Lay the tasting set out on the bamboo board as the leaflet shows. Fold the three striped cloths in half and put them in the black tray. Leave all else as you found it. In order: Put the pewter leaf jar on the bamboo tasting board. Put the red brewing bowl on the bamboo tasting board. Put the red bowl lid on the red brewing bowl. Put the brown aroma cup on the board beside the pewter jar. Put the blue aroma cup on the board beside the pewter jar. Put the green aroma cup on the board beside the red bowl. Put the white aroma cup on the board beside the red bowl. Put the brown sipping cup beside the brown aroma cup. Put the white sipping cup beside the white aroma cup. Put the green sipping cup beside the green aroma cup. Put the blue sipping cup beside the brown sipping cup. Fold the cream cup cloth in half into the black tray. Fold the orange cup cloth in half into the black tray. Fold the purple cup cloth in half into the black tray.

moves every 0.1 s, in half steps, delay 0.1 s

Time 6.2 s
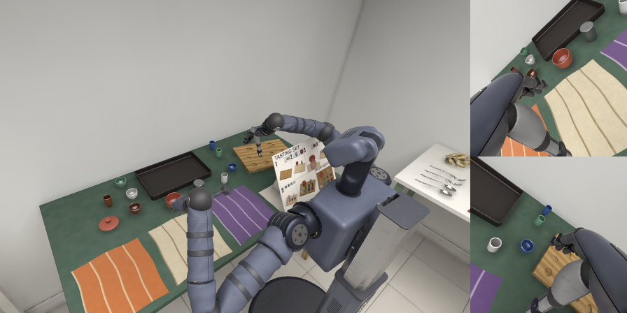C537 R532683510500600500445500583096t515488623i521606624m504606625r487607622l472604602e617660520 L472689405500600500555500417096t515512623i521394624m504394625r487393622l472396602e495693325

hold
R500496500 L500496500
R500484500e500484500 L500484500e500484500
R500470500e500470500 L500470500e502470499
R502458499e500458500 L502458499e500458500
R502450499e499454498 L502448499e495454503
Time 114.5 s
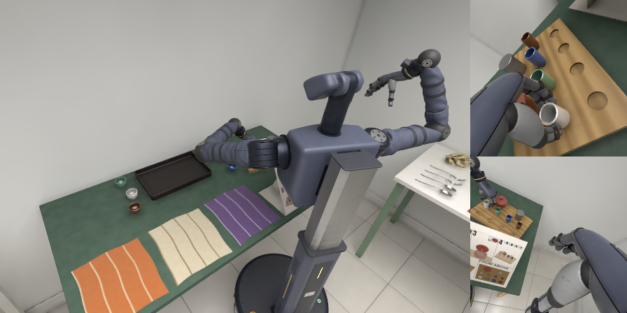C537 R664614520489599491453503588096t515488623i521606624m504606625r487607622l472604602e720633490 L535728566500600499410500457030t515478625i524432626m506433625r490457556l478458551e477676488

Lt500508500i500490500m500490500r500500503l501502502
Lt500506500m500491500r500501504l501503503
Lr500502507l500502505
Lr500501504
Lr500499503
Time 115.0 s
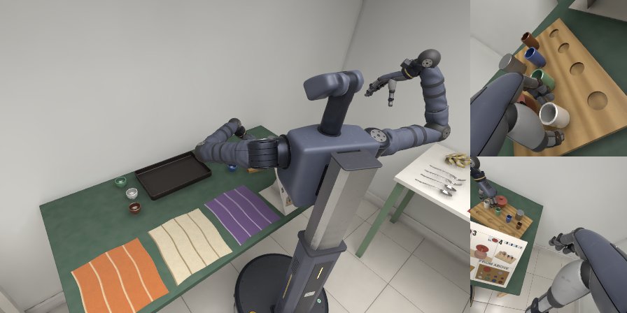C537 R664614520489599491453503588096t515488623i521606624m504606625r487607622l472604602e720633490 L535728566500600499410500457049t514485625i524421626m506422625r490459560l479461554e477676488

Lr500500502l501500502
Lr500500502l501501502
Ll501500502
Lr500501501
Lr500501501l500500501
Lr500501501l500500501
L500496500t501504500i500496500m500496500
L500476500t501510500i500490500m500490500e492484503
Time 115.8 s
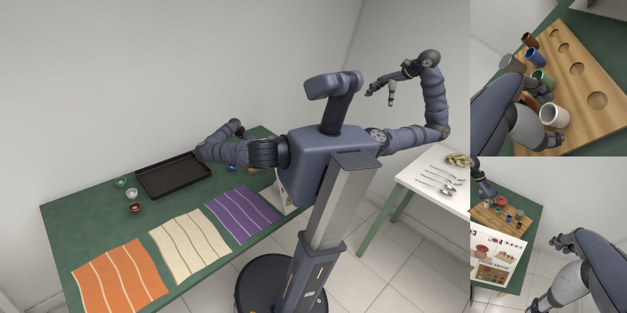C537 R664614520489599491453503588096t515488623i521606624m504606625r487607622l472604602e720633490 L535728566500600499410500457050t514486625i524421626m506421625r490460565l479461559e477676488

L496454498500498500500e487474502
L485436488500494500500e473470489
L470426477500486500500
L444442460500476500500
L427466448500470500500
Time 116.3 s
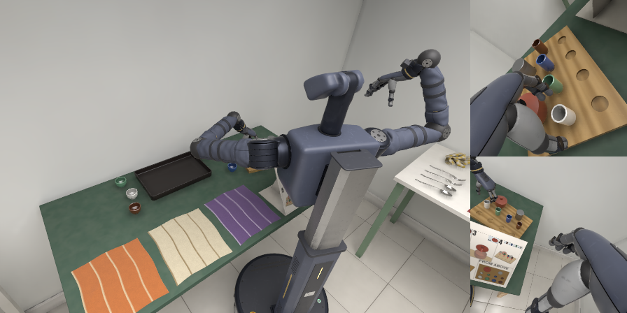C537 R664614520489599491453503588096t515488623i521606624m504606625r487607622l472604602e720633490 L532715563500600499412500452069t515495625i524411626m506411625r490460566l479461560e471669486

L419484441499466498500
L419490441499464498500
L418496442498464501500
L418500442498464501500
L418500442500464500500
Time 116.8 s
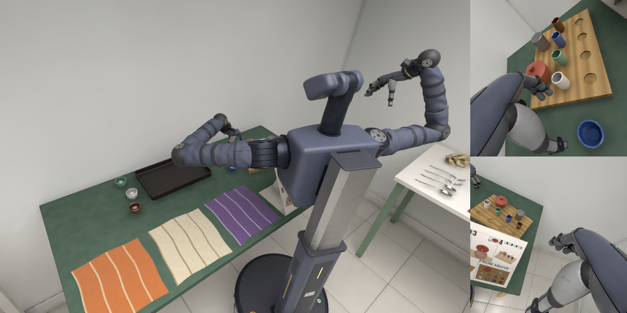C537 R663613520489599491453503588096t515488623i521606624m504606625r487607622l472604602e720633490 L510709548501600499432500427069t515496625i524411626m506411625r490460566l479461560e457663462

L418500439500466500500
L418500439500466500500
L419502441500464500500
L419500441498464501500
L418500439498464501500
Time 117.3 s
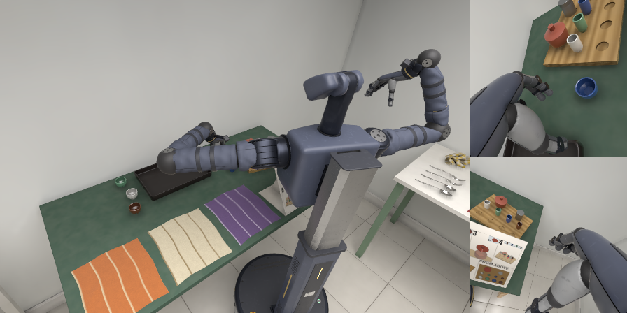C537 R663613520489599491453503588096t515488623i521606624m504606625r487607622l472604602e720633490 L488710531501600500461500408069t515496625i524411626m506411625r490460566l479461560e451650436

L420500438500464500500
L422500437500466500500
L422500437500466500500
L422500437500464500500e520446443
L423500436498464501500
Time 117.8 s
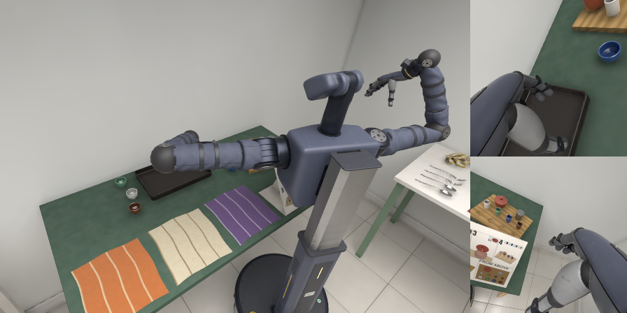C537 R663614520489599491453503588096t515488623i521606624m504606625r487607622l472604602e720633490 L466709514501600500494500400069t515496625i524411626m506411625r490460566l479461560e453632417

L422500434498464501500
L423502431498464501500
L424500433500464500500
L427500434500464500500
L426500432498464501500
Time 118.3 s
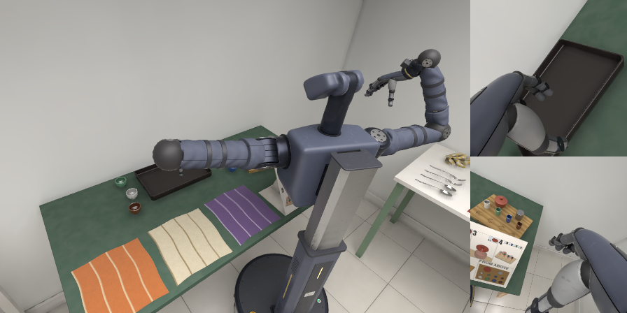C537 R663614520489599491453503588096t515488623i521606624m504606625r487607622l472604602e720633490 L444709496501600500529500404069t515496625i524411626m506411625r490460566l479461560e459619405

L426500432498464501500
L424500433500466500500
L424500433500466500500
L426502432498464501500e513498479
L427508434498464501500
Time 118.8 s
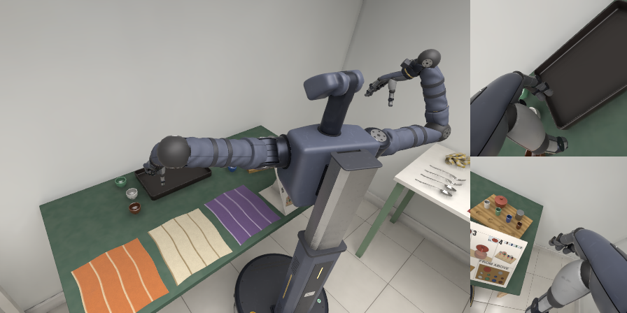C537 R664614520489599491453503588096t515488623i521606624m504606625r487607622l472604602e720633490 L423709477501600500559500419069t515496625i524411626m506411625r490460566l479461560e464613400

L427516434501464502500
L429528437501466502500
L435544442498470501500
L452564457498478501500
L472578476500486500500
